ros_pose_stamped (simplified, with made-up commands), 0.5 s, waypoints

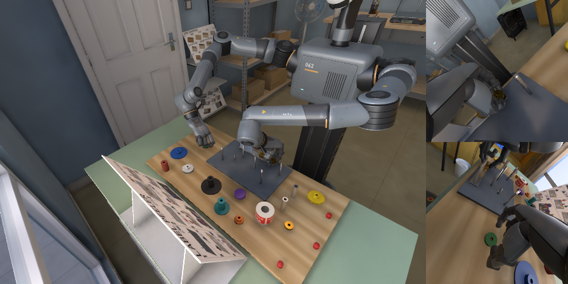R 556 -300 31, 0 -1 -100, 20 98 -1, 25, tips 17 17 107, 27 75 109, 6 44 75, -13 40 66. L 454 -3 43, -9 2 -100, 97 -21 -9, 16, tips 19 -32 123, 25 -65 124, 6 -65 124, -13 -41 60. Base. Camera 1032 287 662, -52 -57 -64, -70 71 -6
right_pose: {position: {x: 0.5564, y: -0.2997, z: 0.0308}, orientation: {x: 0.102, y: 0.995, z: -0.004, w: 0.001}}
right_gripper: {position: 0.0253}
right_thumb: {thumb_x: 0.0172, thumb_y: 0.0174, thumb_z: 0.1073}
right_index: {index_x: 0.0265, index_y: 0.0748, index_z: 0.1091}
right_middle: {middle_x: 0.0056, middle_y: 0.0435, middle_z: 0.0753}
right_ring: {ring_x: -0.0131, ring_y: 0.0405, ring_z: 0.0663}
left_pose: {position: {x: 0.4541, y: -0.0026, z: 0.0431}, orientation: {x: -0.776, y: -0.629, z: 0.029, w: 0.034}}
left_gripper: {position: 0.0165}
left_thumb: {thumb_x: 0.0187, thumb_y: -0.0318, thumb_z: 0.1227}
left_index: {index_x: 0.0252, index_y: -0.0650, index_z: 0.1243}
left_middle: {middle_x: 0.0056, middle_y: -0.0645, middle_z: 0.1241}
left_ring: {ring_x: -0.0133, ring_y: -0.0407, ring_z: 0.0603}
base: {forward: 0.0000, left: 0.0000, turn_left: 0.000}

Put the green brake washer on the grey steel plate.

right_pose: {position: {x: 0.5563, y: -0.2990, z: 0.0298}, orientation: {x: 0.102, y: 0.995, z: -0.004, w: 0.001}}
right_gripper: {position: 0.0255}
right_thumb: {thumb_x: 0.0173, thumb_y: 0.0176, thumb_z: 0.1075}
right_index: {index_x: 0.0266, index_y: 0.0750, index_z: 0.1092}
right_middle: {middle_x: 0.0056, middle_y: 0.0436, middle_z: 0.0750}
right_ring: {ring_x: -0.0131, ring_y: 0.0405, ring_z: 0.0674}
left_pose: {position: {x: 0.4541, y: -0.0026, z: 0.0431}, orientation: {x: -0.884, y: -0.466, z: 0.020, w: 0.039}}
left_gripper: {position: 0.0005}
left_thumb: {thumb_x: 0.0195, thumb_y: -0.0673, thumb_z: 0.1056}
left_index: {index_x: 0.0231, index_y: -0.0435, index_z: 0.1162}
left_middle: {middle_x: 0.0056, middle_y: -0.0452, middle_z: 0.1148}
left_ring: {ring_x: -0.0133, ring_y: -0.0421, ring_z: 0.0571}
base: {forward: 0.0001, left: 0.0000, turn_left: 0.000}
